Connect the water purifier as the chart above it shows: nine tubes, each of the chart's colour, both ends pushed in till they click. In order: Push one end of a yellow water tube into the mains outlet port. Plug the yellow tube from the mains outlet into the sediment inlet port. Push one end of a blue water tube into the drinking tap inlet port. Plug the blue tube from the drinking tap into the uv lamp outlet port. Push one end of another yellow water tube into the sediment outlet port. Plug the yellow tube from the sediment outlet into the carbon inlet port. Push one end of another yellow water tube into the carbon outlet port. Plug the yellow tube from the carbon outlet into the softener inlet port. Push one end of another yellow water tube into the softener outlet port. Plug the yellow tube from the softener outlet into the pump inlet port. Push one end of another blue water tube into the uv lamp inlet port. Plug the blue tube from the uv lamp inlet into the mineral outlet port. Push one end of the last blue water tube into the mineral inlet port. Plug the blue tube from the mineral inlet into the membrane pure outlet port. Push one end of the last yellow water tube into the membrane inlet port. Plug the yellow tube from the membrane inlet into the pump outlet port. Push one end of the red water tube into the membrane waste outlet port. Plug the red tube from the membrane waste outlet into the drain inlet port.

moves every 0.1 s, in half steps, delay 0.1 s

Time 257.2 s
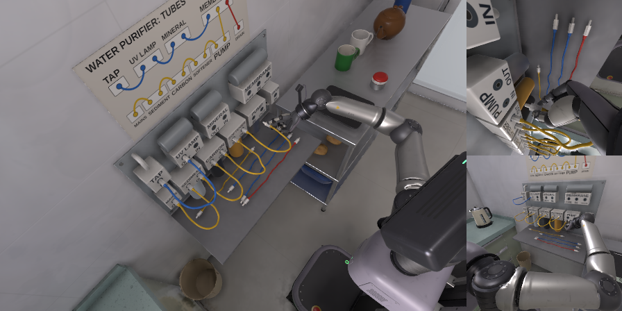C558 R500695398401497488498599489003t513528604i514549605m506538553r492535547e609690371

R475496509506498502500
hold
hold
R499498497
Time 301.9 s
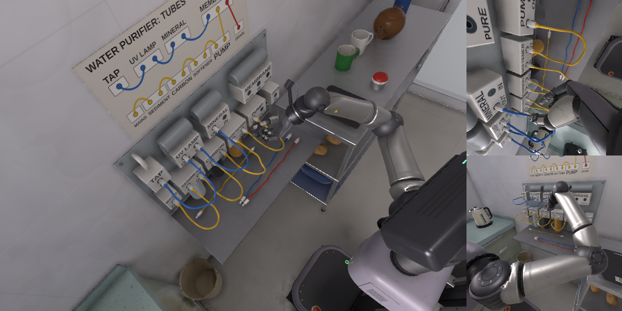C558 R495662363402498479497600504013t513521605i513557606m505536562r492534556e603680372

R577540435542470504500
R556544443542470503500
R534550456542470503500
R514556467544470503500
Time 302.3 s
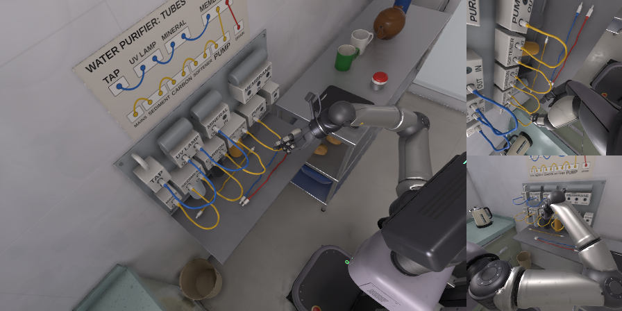C558 R508669352407503464492596527013t513521605i513557606m505536562r492534556e616681369

R497562475543472505500
R489564480543472505500
R484566482542472504500
R483566484542472503500
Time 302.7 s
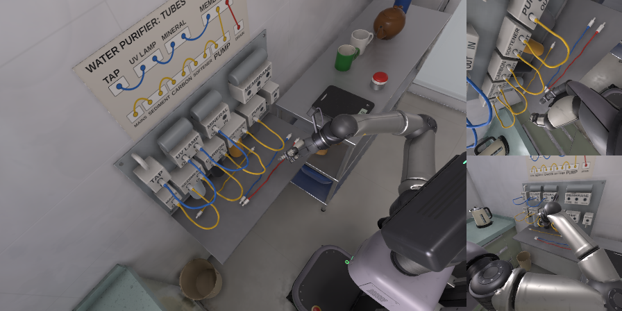C558 R509679348413510451484586548013t513521605i513557606m505536562r492534556e619683368

R483566484542472504500
R483564484543472505500
R483566484543472505500
R483564484543472505500
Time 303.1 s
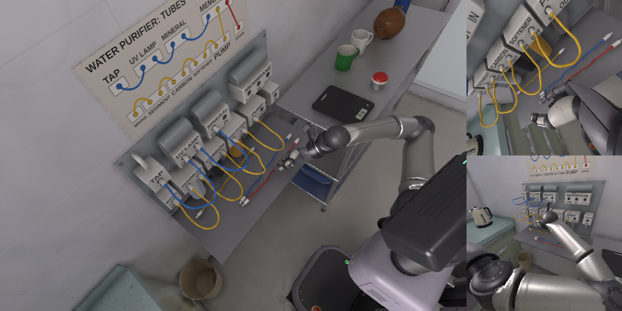C558 R506690345422521442472572563013t513521605i513557606m505536562r492534556e618685369

R481564483543472505500
R482564482543472505500
R482564482544472503500e482524506
R484566482542472503500
